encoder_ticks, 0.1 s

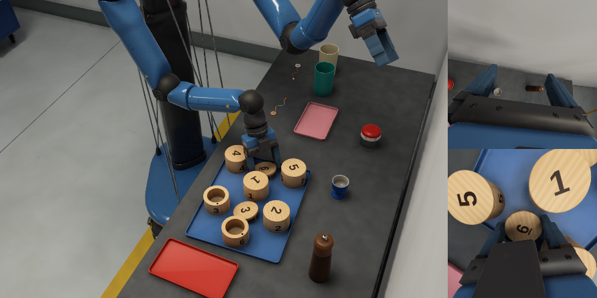R joints -31 19 88 -11 -89 35, 560 20 30, 36 -1 -93, -10 -99 -3, 74. L joints 3 54 100 0 -105 -143, 737 255 450, 75 4 -66, 44 -77 45, 94. Torso joints 651. Camera 1418 -508 1146, -64 29 -71, 47 88 -6
1699,2260,3050,1922,1036,2451,74,2088,2660,3181,2050,858,421,94,651

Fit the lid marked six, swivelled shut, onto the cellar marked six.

1699,2264,3066,1922,1017,2447,62,2088,2659,3182,2051,858,421,94,651
